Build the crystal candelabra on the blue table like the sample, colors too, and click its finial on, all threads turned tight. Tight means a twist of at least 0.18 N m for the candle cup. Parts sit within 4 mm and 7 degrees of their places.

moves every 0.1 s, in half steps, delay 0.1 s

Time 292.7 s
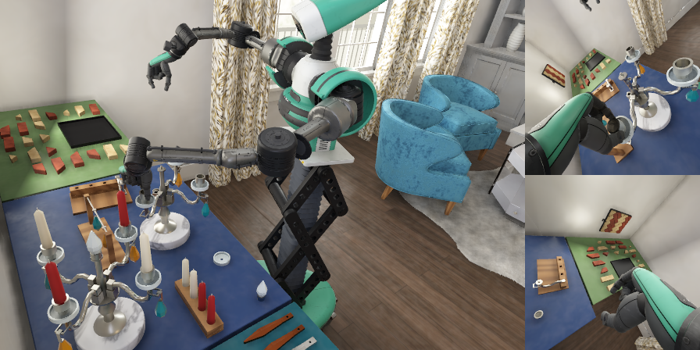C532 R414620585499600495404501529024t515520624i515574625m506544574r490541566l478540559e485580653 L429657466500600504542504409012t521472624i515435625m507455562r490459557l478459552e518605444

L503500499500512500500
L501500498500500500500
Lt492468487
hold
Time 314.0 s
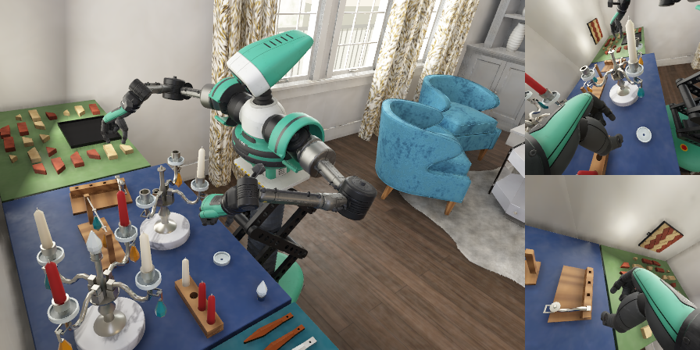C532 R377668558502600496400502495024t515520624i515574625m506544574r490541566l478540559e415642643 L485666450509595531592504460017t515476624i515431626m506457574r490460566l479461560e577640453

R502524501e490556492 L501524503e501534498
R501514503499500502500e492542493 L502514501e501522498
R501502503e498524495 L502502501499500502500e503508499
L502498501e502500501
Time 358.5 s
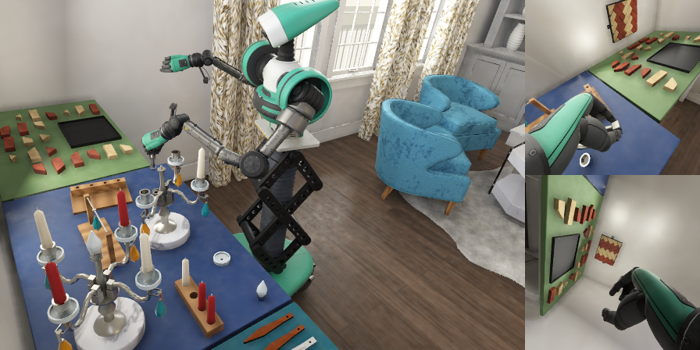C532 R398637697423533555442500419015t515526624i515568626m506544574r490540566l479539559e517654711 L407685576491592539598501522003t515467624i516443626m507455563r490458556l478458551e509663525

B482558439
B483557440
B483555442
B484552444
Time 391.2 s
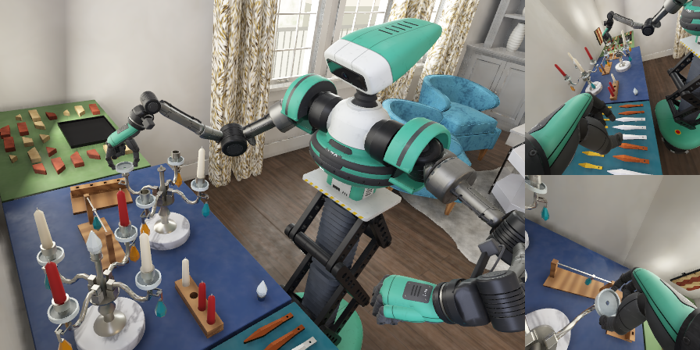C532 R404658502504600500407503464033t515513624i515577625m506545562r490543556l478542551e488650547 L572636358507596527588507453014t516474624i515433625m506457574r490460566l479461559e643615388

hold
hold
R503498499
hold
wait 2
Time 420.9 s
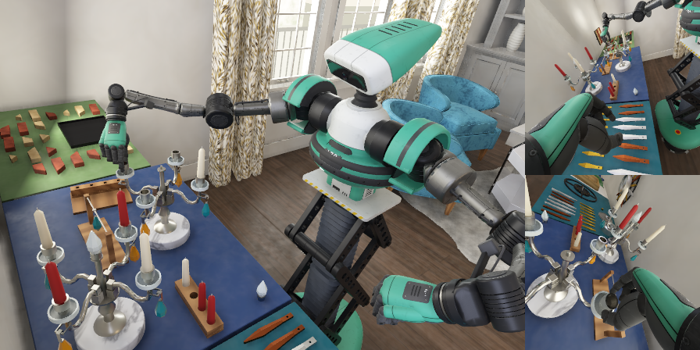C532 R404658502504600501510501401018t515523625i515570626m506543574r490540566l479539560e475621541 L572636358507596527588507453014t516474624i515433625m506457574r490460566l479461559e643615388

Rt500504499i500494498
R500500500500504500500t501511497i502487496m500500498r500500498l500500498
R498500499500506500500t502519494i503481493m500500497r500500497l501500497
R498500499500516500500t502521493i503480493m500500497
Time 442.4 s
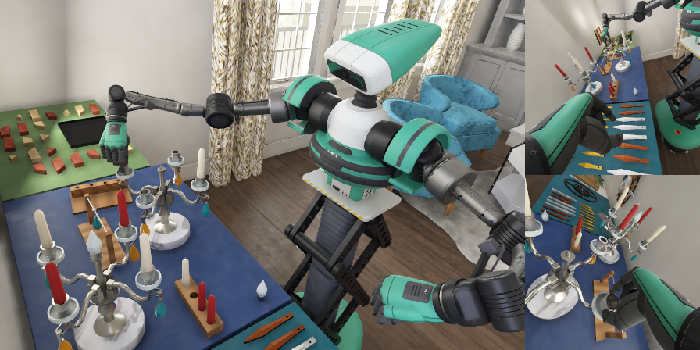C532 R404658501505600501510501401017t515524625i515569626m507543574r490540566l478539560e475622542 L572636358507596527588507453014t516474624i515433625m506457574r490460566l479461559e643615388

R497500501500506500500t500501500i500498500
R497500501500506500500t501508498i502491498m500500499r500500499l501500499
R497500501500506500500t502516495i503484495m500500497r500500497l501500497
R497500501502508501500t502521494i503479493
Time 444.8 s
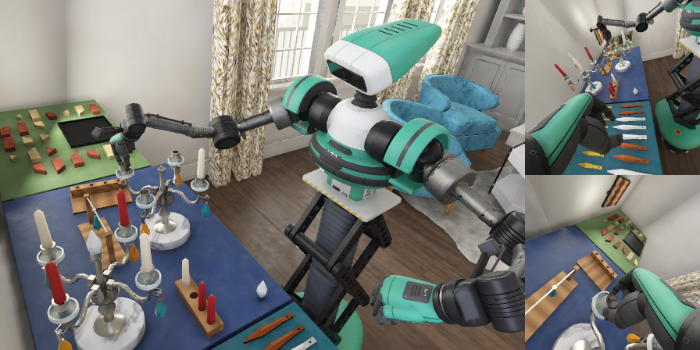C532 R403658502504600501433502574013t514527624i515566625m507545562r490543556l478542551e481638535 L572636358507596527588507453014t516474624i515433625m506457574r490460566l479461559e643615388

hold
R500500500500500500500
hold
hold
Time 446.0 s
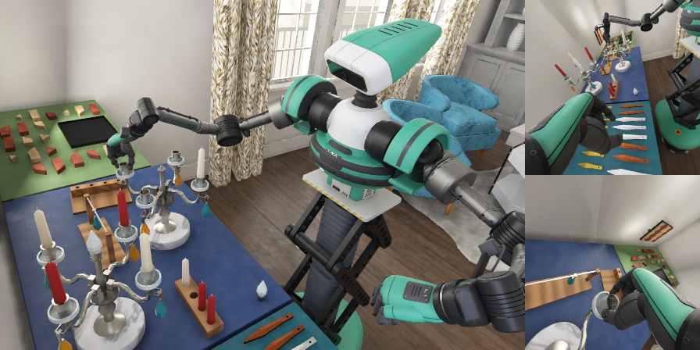C532 R403659501505600502401504513018t515524625i515569626m507545562r490543556l478542551e483642548 L572636358506596527588507453014t516474624i515433625m506457574r490460566l479461559e643615388

R500498500492382499500t500498500
R500498500492382499500m500499505r500498504l500498504
R501500498492382497500m500499506r500499503l500499503
R499498497494384498500t500501500m500500506r500498506l501498506
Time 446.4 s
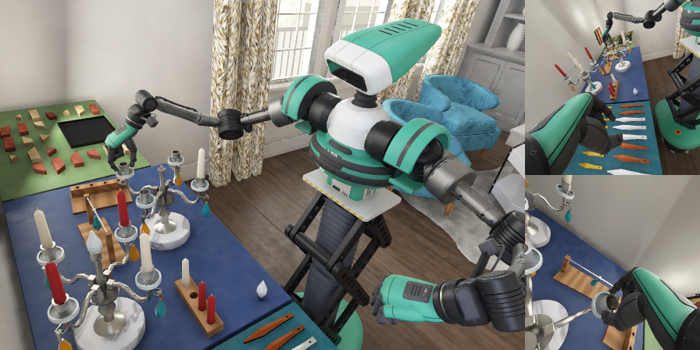C532 R403659501505600502423505437021t514522625i515571626m507544565r490542558l478541553e484641559 L572636358506596527588507453014t516474624i515433625m506457574r490460566l479461559e643615388

R501500498494388498500m499500506r500499504l501500503
R500500500494394500500m500500502r500500504l500500503
R501498498494412500500t501500500m500500502r500500502l500500502
R501498498496434501500m500500502r500500502
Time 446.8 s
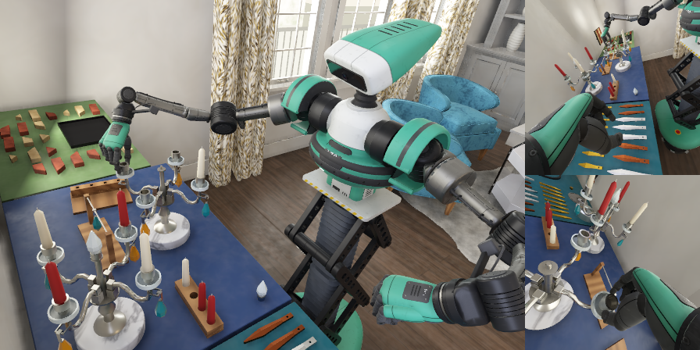C532 R403659501505600502486503401020t514522625i515571626m506544571r490541563l478540557e478632551 L572636358507596527588507453014t516474624i515433625m506457574r490460566l479461559e643615388

R502498501498462499500
R501500503500484500500m500500502r500500502l501500501
Rt499501500r500499501
Rr500499501
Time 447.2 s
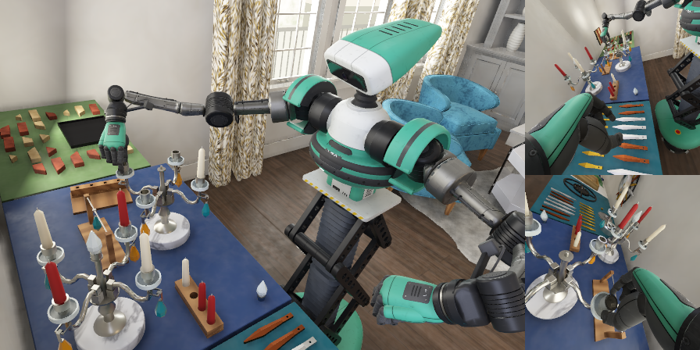C532 R404659501505600502510501401021t515521625i515571626m506543573r490541565l479540559e475620541 L572636358507596527588507453014t516474624i515433625m506457574r490460566l479461559e643615388

Rt500501500
hold
Rt500502500i500498500m500500501l500499501
Rt500506500i500494500
R501498503500502500500t500501500i500494500
R501498503500504500500i500494500
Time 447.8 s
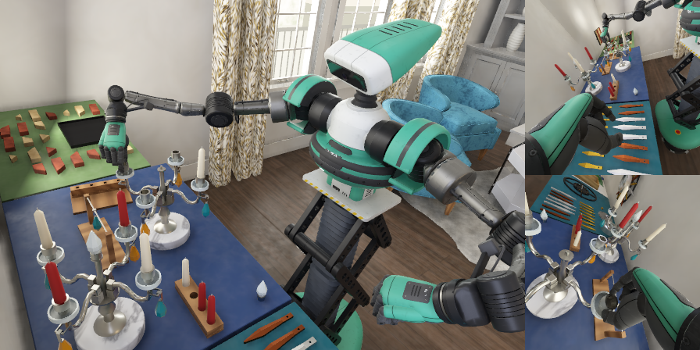C532 R403659501504600502510501400016t515524625i515568626m507543574r490540566l479539560e475620541 L572636358507596527588507453014t516474624i515433625m506457574r490460566l479461559e643615388

R501500503500506500500t500505499i500496499
R501500503500506500500t502520495i503484495m500500498r500500498l500501498
R501498503500506500500t503533489i505473489m500500497r500500497l501500497
R499500502500512500500t504537485i506467484m500500497r500500497l501500497
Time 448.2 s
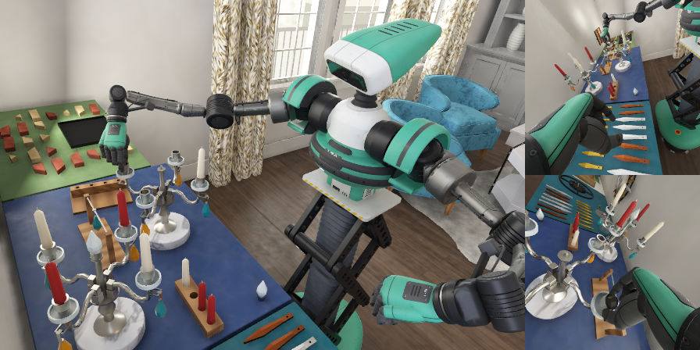C532 R403659501504600502506501400014t515526624i516565626m507543573r490540565l479539559e475623543 L572636358507596527588507453014t516474624i515433625m506457574r490460566l479461559e643615388

R500500500500520500500m500500497r500500497l501500497
R502500501500520500500t505530489i503471488m500500497r500500497
R502498501500512500500t506523493i502479493m500500497r500500497l500500498
R500498500502526501500t506517495i502485495m500500497r500500497l500500498
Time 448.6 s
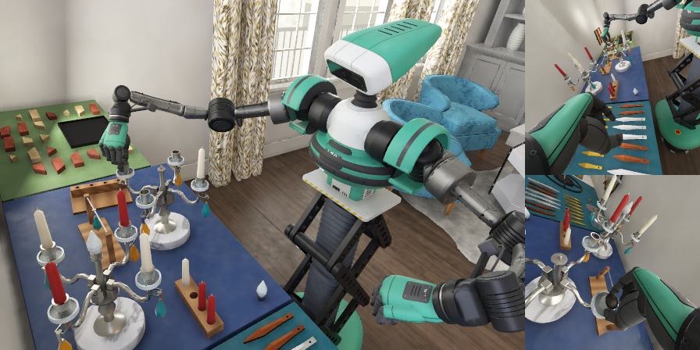C532 R404659502505600501495502400012t513527624i515565625m507544569r490540561l479539555e477627547 L572636358507596527588507453014t516474624i515433625m506457574r490460566l479461559e643615388

R500498500502554501500m500500497l500501498
R502500501502566501500m500500497r500501497l500501498
R502498501502560501500m500500497l500501498
R503498499502548501500i502482494
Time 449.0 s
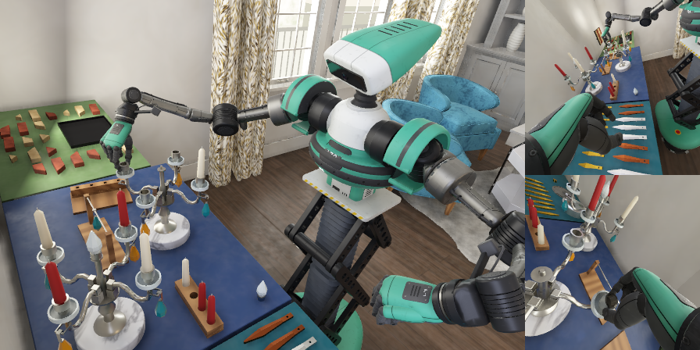C532 R403659502504600501462503408013t515527624i515566625m507544565r491540558l479540553e480635554 L572636358507596527588507453014t516474624i515433625m506457574r490460566l479461559e643615388

R501498498502538501500m500501498r499501499l500501499
R501500498500532500500i503483495
R500500500500530500500r499502499l500501499
R500498500500530500500t504521494i503479493
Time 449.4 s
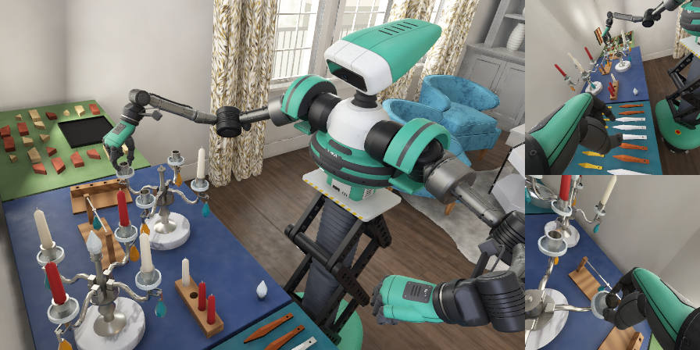C532 R404659501504600501439503421013t514527624i515566625m507545563r490541556l478541551e482638558 L572636358507596527588507453014t516474624i515433625m506457574r490460566l479461559e643615388

R500498500502530501500t505525492i504476491
R500498500502530501500t506528490i505473489
R500500500502530501500t507531488i505470487
R503500499502530501500t507528490i501472488r500501500
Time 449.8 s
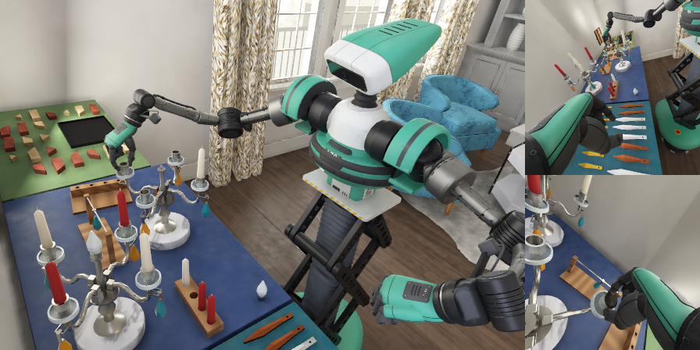C532 R403658501504600501424504435012t514528624i522565626m507545563r490543556l478542551e484640560 L572636358507596527588507453014t516474624i515433625m506457574r490460566l479461559e643615388

R503500499503530499500t508530489i499469486
R502498501500530500500t510534486i503466484
R500498500500532500500
R500500500502532501500t511535485i506467485
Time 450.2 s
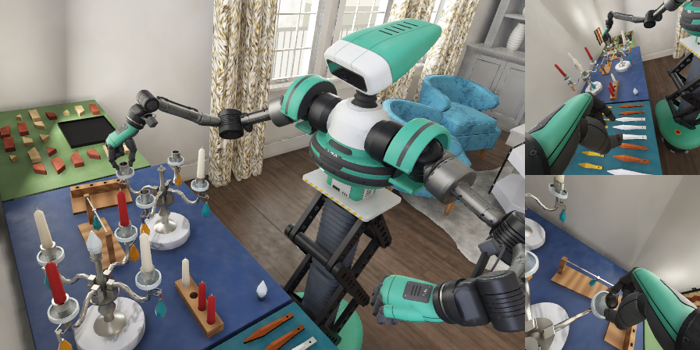C532 R404658501504600501412504452012t512527624i516565625m507545563r490543556l478542551e484641560 L572636358507596527588507453014t516474624i515433625m506457574r490460566l479461559e643615388

R501498498502530501500
R500498500502530501500
R500498500502530501500
R500498500502526501500t513535485i505468485
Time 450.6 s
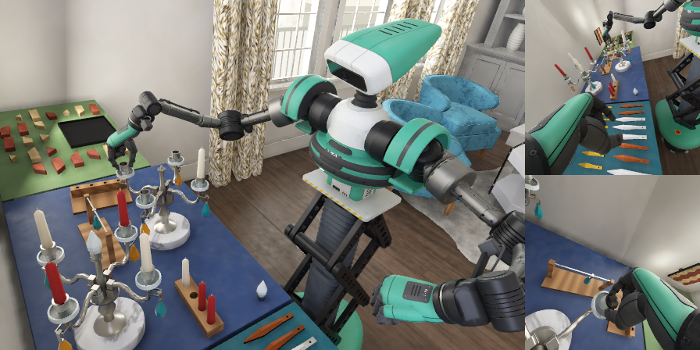C532 R404658501504600501404504471012t510527624i516564625m507545563r490543556l478542551e484642559 L572636358507596527588507453014t516474624i515433625m506457574r490460566l479461559e643615388

R500500500500518500500
R500500500500514500500t515536485
R500500500501512498500
R501498498503510499500
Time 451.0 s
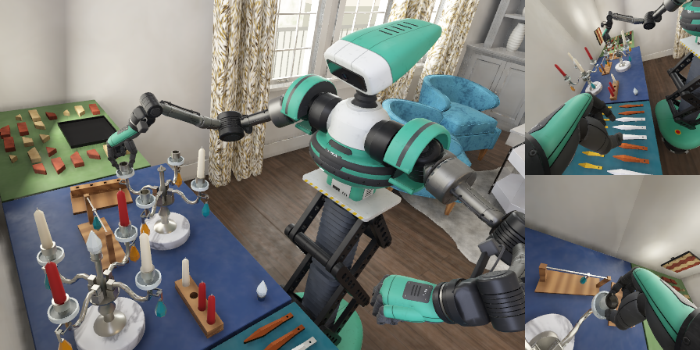C532 R404658502504600501402504483012t510528624i517564625m507545563r490543556l478542551e484642558 L572636358507596527588507453014t516474624i515433625m506457574r490460566l479461559e643615388

R499500497502510501500t517536485
R500500500500512500500
R500498500500512500500
R500498500500512500500
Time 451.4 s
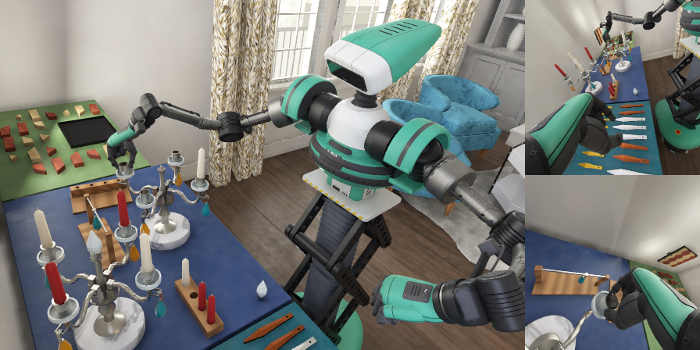C532 R404658501505600501401505490012t511527624i517564625m507545563r490543556l478542551e484642556 L572636358507596527588507453014t516474624i515433625m506457574r490460566l479461559e643615388

R501500498502512501500
R500500500500498500500
Rt517536484i505469486
hold
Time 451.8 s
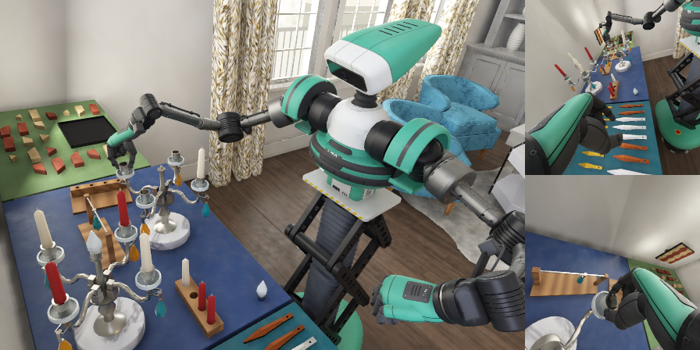C532 R404659501504600501401504491012t512527624i516564625m507545563r490543556l478542551e484642556 L572636358507596527588507453014t516474624i515433625m506457574r490460566l479461559e643615388

R500498500
hold
Rt509525492i503479493
Rt502506499i501495499
Rt500499500i500501500
Rt500499500i500501500
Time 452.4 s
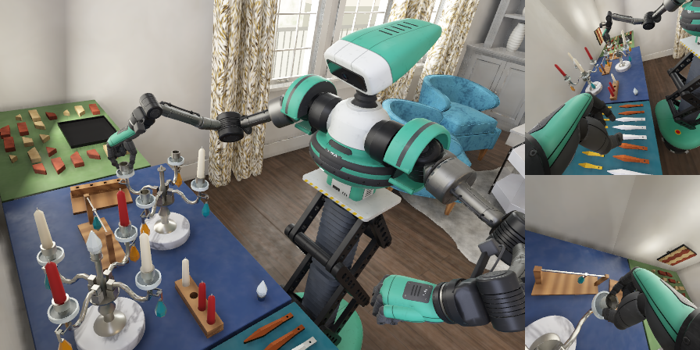C532 R404658501504600501401505490014t514526625i515565625m507545563r490543556l478542551e484642556 L572636358507596527588507453014t516474624i515433625m506457574r490460566l479461559e643615388

Rt501499500i500502500
Rt501498500i500502500
Rt501493500i500506500m500499503r500499502l500499501
Rt501495500i500507500m500499506r500500504l501497503
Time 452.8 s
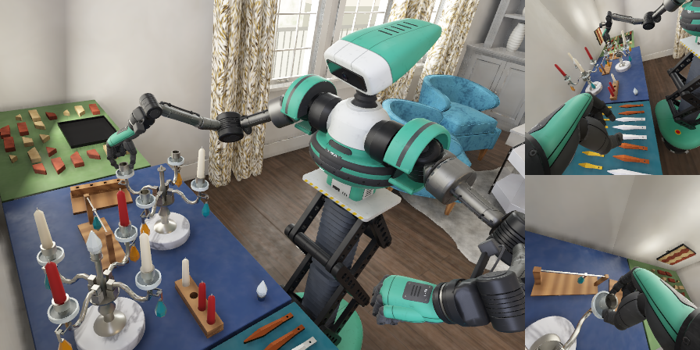C532 R403658501504600501401504491018t514524625i515568625m507545563r490543556l478542551e484642556 L572636358507596527588507453014t516474624i515433625m506457574r490460566l479461559e643615388

Rt500498500i500504500m500500506r500499504l501498505
Rm499500506r500497504
Ri500499500m499500505r500497504l500500502
Rm500500504r500499504l500501503
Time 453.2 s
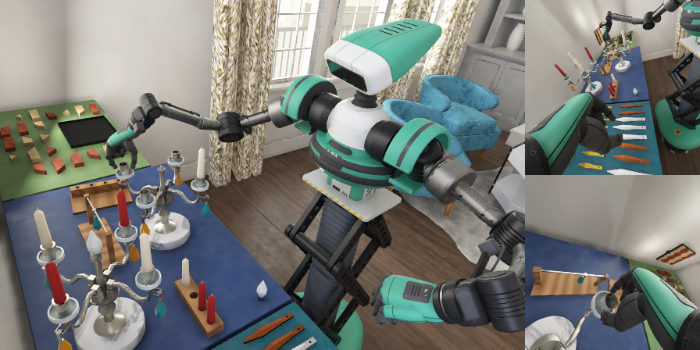C532 R404658501504600501400504491024t515519625i515574625m507544570r490541561l479539555e484642556 L572636358507596527588507453014t516474624i515433625m506457574r490460566l479461559e643615388

Rr500501503
Rr500500502l500500502
Rm500500501r500500502
Rl500500501
R500492500l501500501
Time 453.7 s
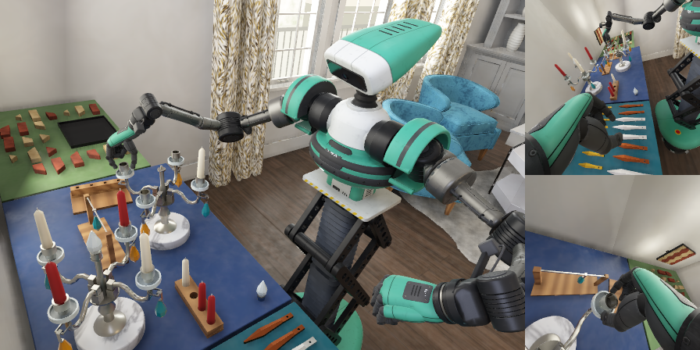C532 R404658501504600501400504491024t515520625i515573625m507544574r490540566l478539558e484642556 L572636358507596527588507453014t516474624i515433625m506457574r490460566l479461559e643615388

R500482500
R500474500
R500472500
R500472500
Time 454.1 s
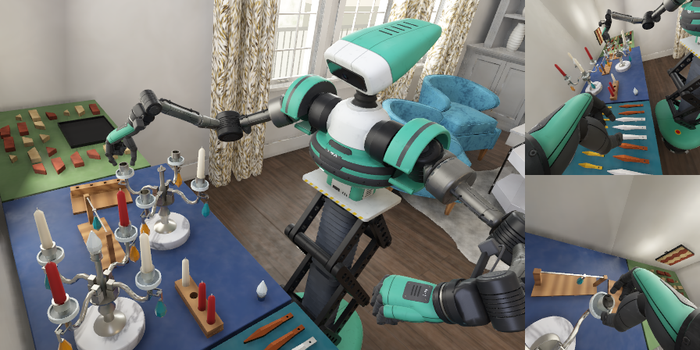C532 R403655501504600501400504491024t515520625i515573625m507543574r490540566l479540559e483641555 L572636358507596527588507453014t516474624i515433625m506457574r490460566l479461559e643615388

R500474500
R500480500
hold
hold
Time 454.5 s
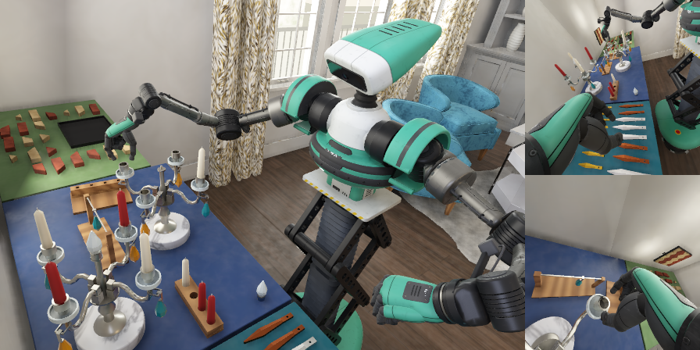C532 R403650501504600501400504491024t515520625i515573625m507543574r490540566l479540559e482639554 L572636358507596527588507453014t516474624i515433625m506457574r490460566l479461559e643615388

hold
R500476500506496502500
R500454500511496504500
R498436499504498501500
R500438500492502497500
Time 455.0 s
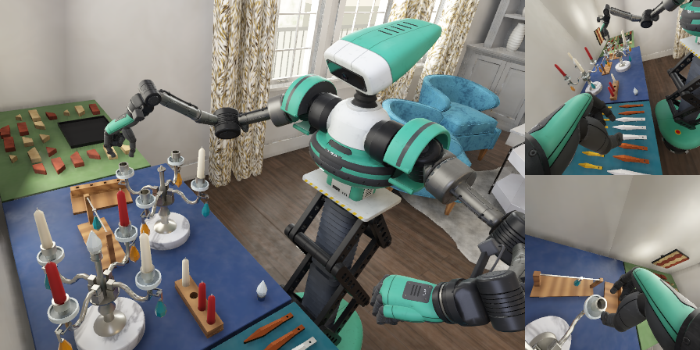C532 R403646501503600504401504490024t515520625i515573625m507543574r490540566l479540559e481637553 L572636358507596527588507453014t516474624i515433625m506457574r490460566l479461559e643615388

R499458502491504497500
R499482502
hold
hold
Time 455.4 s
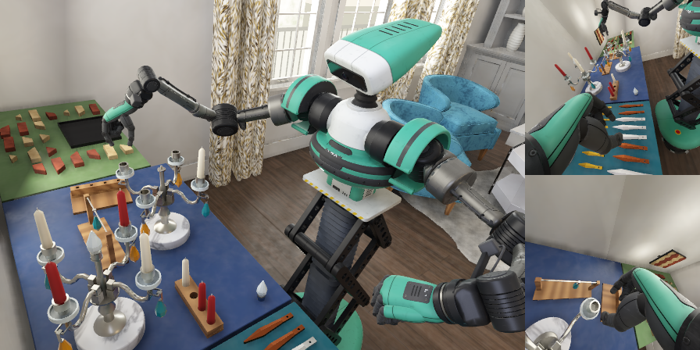C532 R403638501505600501400505491024t515520625i515573625m507543574r490540566l479540559e479634551 L572636358506596527588507453014t516474624i515433625m506457574r490460566l479461559e643615388

hold
B501497500
B502488499
B504475498
B506461496
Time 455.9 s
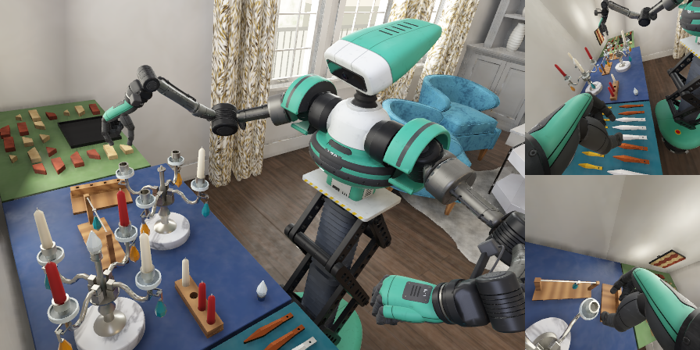C532 R403637502504600501400504491024t515520625i515573625m507543574r490540566l479540559e478633552 L572636358506596527588508453014t516474624i515433625m506457574r490460566l479461559e642615389

B508449495
B509441494
B509437494
B509436494
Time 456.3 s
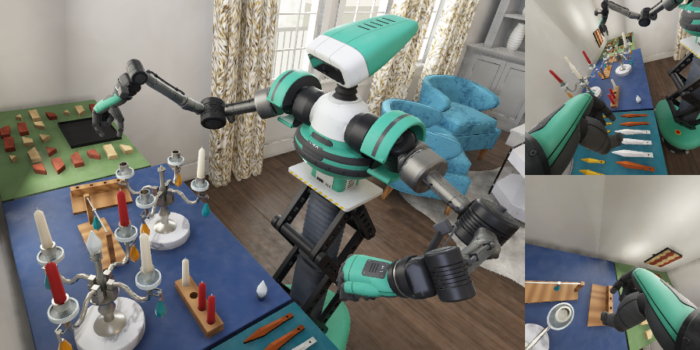C532 R388638517504600501400504493024t515520625i515573625m507543574r490540566l479540559e465634566 L555636372507596527587507452014t516474624i515433625m506457574r490460566l479461559e627615401

B509438494
B509444495
B508453496
B506465497
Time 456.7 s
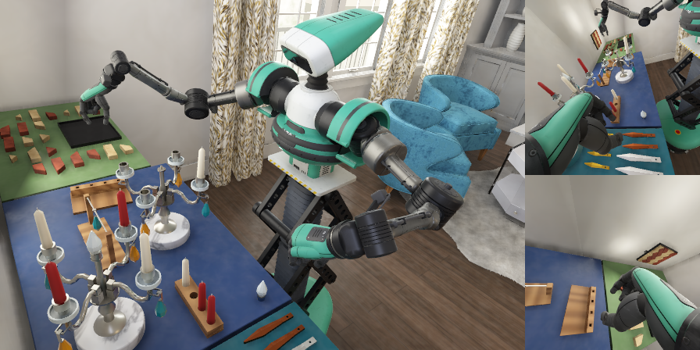C532 R370638539505600500400505494024t515520625i515573625m507543574r490540566l479540559e448633585 L535636390507596527587507451014t516474624i515433625m506457574r490460566l479461559e607615418

R506496494 B503478498
hold
hold
hold
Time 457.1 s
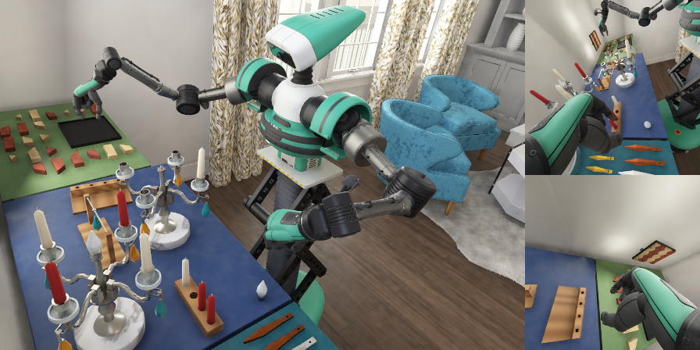C532 R362639547505600500400505495024t515520625i515573625m507543574r490540566l479540559e441634593 L526635398508596527586507450014t516474624i515433625m506457574r490460566l479461559e599615425

hold
hold
hold
hold
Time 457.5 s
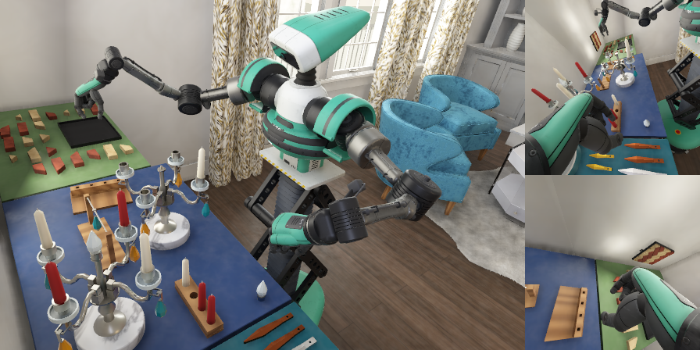C532 R364638546504600501400504495024t515520625i515573625m507543574r490540566l479540559e441634593 L527636396507596527586507450014t516474624i515433625m506457574r490460566l479461559e599615425

hold
hold
hold
hold
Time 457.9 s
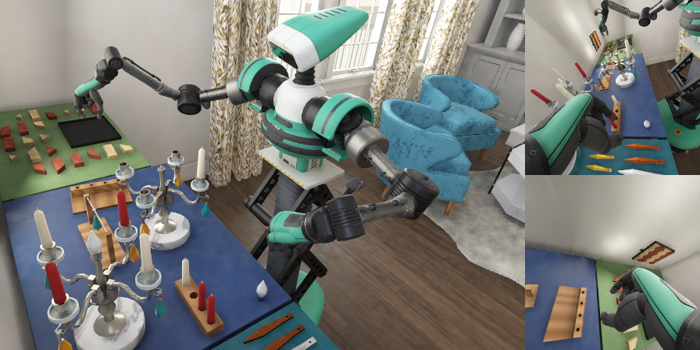C532 R363638546504600501400505495024t515520625i515573625m507543574r490540566l479540559e441634593 L527636397507596527586507450014t516474624i515433625m506457574r490460566l479461559e599615425

Re499490515
Re496474530
Re494460540
Re496456541
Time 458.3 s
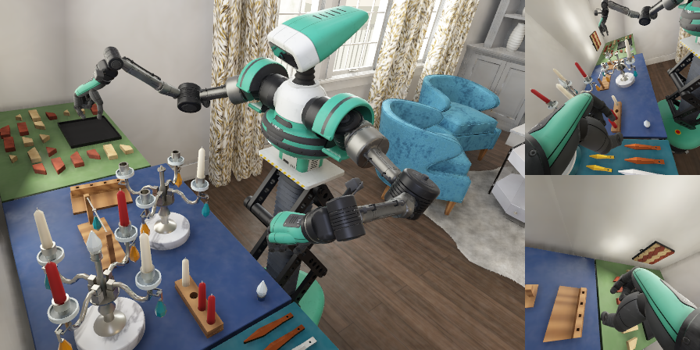C532 R363638546504600501400504495024t515520625i515573625m507543574r490540566l479540559e441631596 L527636397508596527586507450014t516474624i515433625m506457574r490460566l479461559e599615425

Re499458538
R500498500e499456534
Re500456530
Re500454525
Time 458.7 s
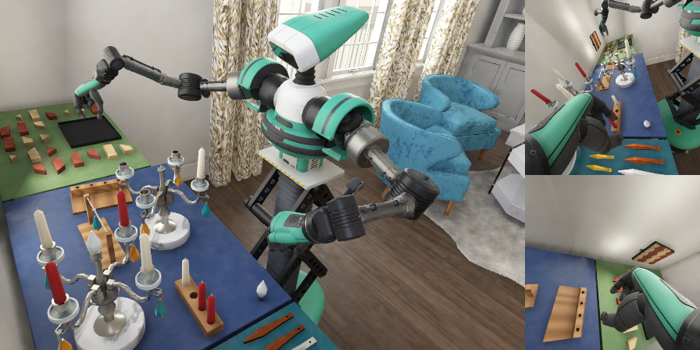C532 R363638546504600501400505495024t515520625i515573625m507543574r490540566l479540559e440623603 L527636397507596527586507450014t516474624i515433625m506457574r490460566l479461559e599615425

Re502456524
Re503460520
Re502468513
hold
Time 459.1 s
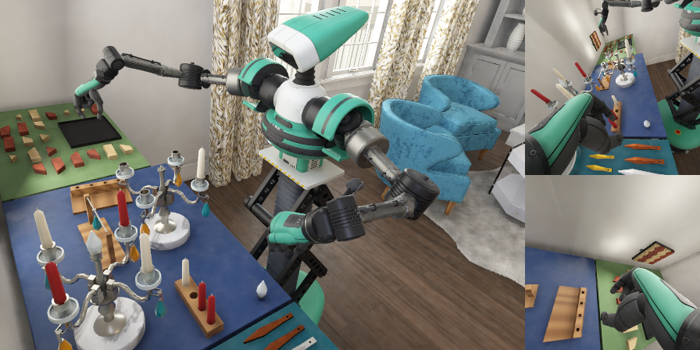C532 R363638546505600501400505495024t515520625i515573625m507543574r490540566l479540559e440614608 L527636397508596527586507450014t516474624i515433625m506457574r490460566l479461559e599615425

hold
hold
R513516498492502497500t500503500i500498500
R528536493482504496500t500506500i500495500
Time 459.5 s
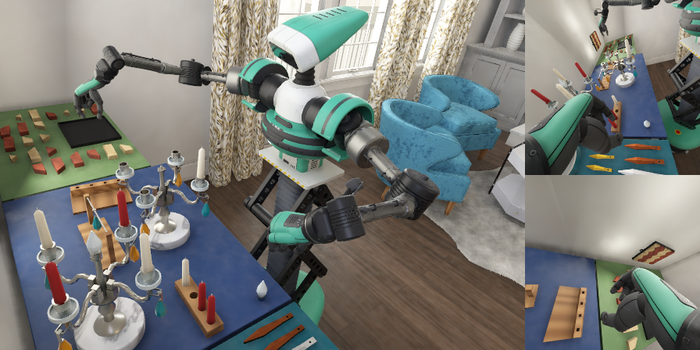C532 R363638546505600500400505495024t515520625i515573625m507543574r490540566l479540559e440612609 L527636397507596527586507450014t516474624i515433625m506457574r490460566l479461559e599615425

R546558484472508494500t500502500i500498500
R555570475467510492500t501510498i501490498m500500499r500500498l500500499
R565580466462512493500t500502500i500498500m499500500r500500499l500499500
R568582458457512495500t501508498i501492498m500500499
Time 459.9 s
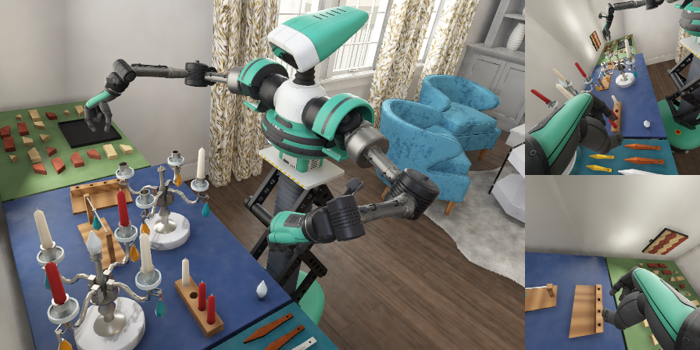C532 R373650542508598481400508499012t515528624i516566625m506543574r490540565l479540559e444615617 L527636397507596527586507450014t516474624i515433625m506457574r490460566l479461559e599615425

R569584450455512497500t499498501i499502501m500500501r500500501l500500501
R564584446454512499500
R559586442453514502500i499504501
R554586438452514504500t500498500
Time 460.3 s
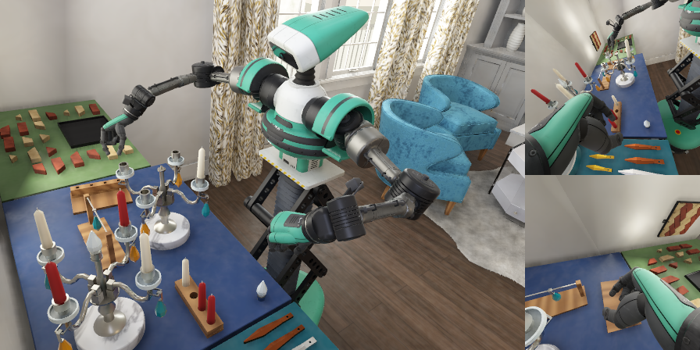C532 R386666530507587452401510505013t515527625i515567626m506543574r490540566l478539560e450618626 L527636397507596527586507450014t516474624i515433625m506457574r490460566l479461559e599615425

R545588431449512507500e504534495
R535586425445510510500e501558479
R518584424445510512500
R504582423445508512500
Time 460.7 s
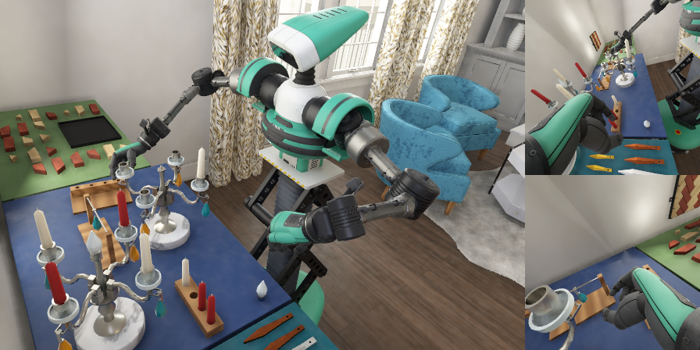C532 R394683516498565424401507509015t515526624i515568625m506543575r490540566l478539560e452625626 L527636397507596527586507450014t516474624i515433625m506457574r490460566l479461559e599615425

R482570426448508516500e550660437
R465560437450508514500e584680417
R455552454459510513500e600664402
R457540466469510510500e599628388
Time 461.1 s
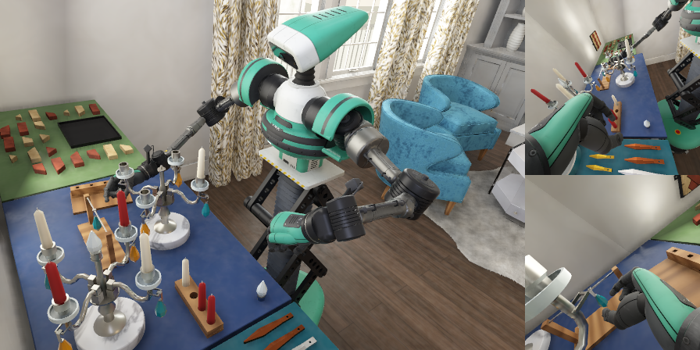C532 R391695500490535407401502511015t515526624i515568625m506543575r490540566l478539560e460653614 L527636397508596527586507450014t516474624i515433625m506457574r490460566l479461559e599615425

R468530472483508507500e571580402
R478520477e535540430
R486508485497504501500
hold
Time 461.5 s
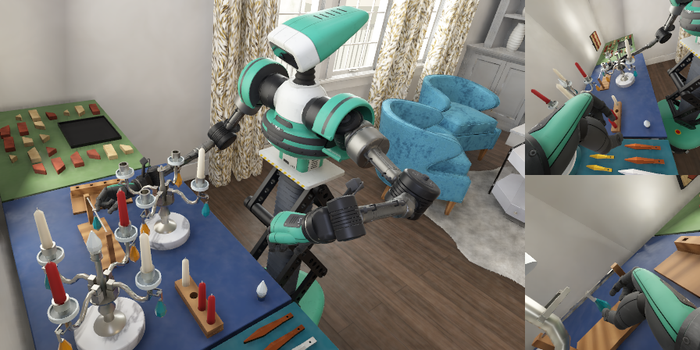C532 R385700494486524404401500514015t515526624i515568625m506543575r490540566l478539560e474671596 L527636397507596527586507450014t516474624i515433625m506457574r490460566l479461559e599615425

hold
hold
hold
R496502488501498498500
R494506475
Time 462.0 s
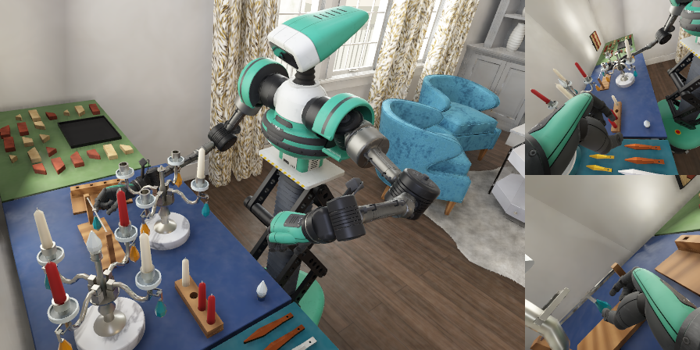C532 R385700494486524404401500515015t515526624i515568625m506543575r490540566l478539560e475672594 L527636397507596527586507450014t516474624i515433625m506457574r490460566l479461559e599615425

R493508466
R495510466
R494506470
R495504477
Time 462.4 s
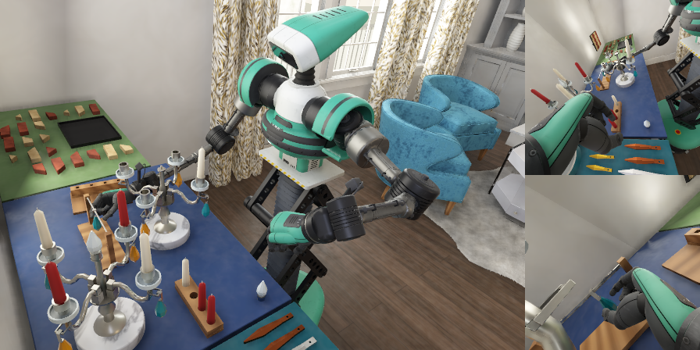C532 R384702488487524404401501514015t515526624i515568625m506543575r490540566l478539560e473672587 L527636397507596527586507450014t516474624i515433625m506457574r490460566l479461559e599615425

R497502484
R499502491
hold
hold
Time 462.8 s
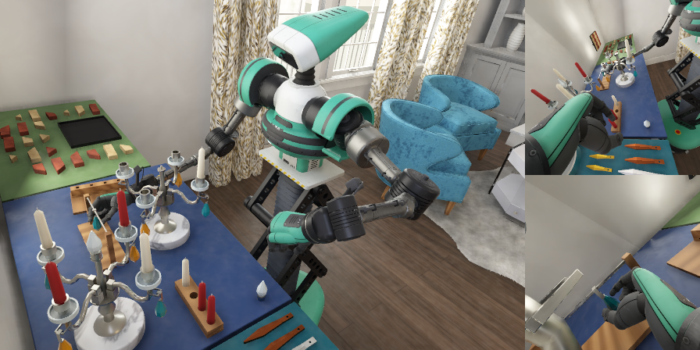C532 R383702484487524404401501514015t515526624i515568625m506543575r490540566l478539560e473672583 L527636397507596527586507450014t516474624i515433625m506457574r490460566l479461559e599615425

hold
hold
hold
R499500502
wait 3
Rt500506500i500495500 Lt499505500i500495500
hold
Rt500506500i500495500
Rt500505500i501494500
